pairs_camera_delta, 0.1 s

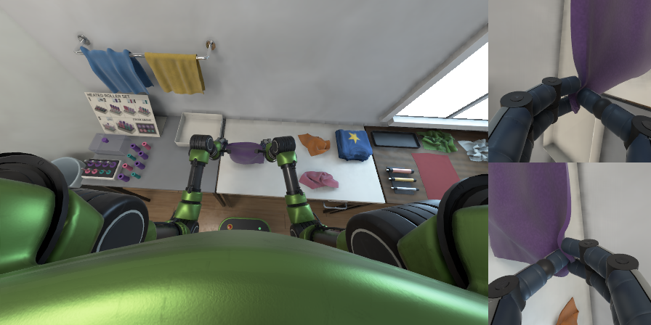R 107 -96 881, -20 -41 89, 7 -91 -41, 0, tips 0 -9 145, 12 0 146, -12 4 146. L -107 -105 886, 30 -41 86, -3 90 44, 0, tips 0 16 143, 12 2 145, -12 0 146. Base. Head 3 66. Camera 1826, 0 -41 -91

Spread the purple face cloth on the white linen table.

R: position x=+5 y=-35 z=+1 rotation rx=+1.9 ry=+0.4 rz=-2.1 thumb thumb_x=+0 thumb_y=+26 thumb_z=-15 index index_x=+0 index_y=-19 index_z=-11 middle middle_x=+0 middle_y=-18 middle_z=-10 | L: position x=+4 y=-34 z=+1 thumb thumb_x=+0 thumb_y=-19 thumb_z=-9 index index_x=+0 index_y=+14 index_z=-8 middle middle_x=+0 middle_y=+17 middle_z=-10 | base forward=+0 left=+0 turn_left=+0.0
